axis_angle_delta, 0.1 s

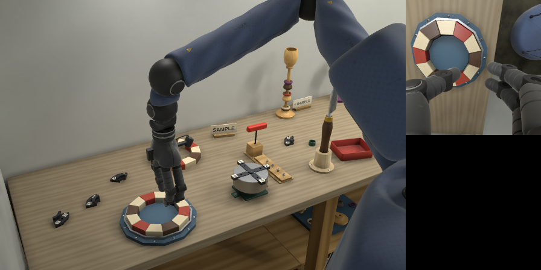R 692 -153 975, 0 0 -100, -93 36 0, 43, tips 0 -33 177, 15 32 178, -15 32 178. Base. Camera -27 530 1717, 57 -66 -49, -76 -65 0

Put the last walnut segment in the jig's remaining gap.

position: 1.0 -0.7 4.0; rotation: -0.64 0.77 -0.03 0.3; gripper: 7.4; thumb: 0.0 -2.0 0.0; index: 0.0 2.0 0.0; middle: 0.0 2.0 0.0
base: 0.0 0.0 0.0
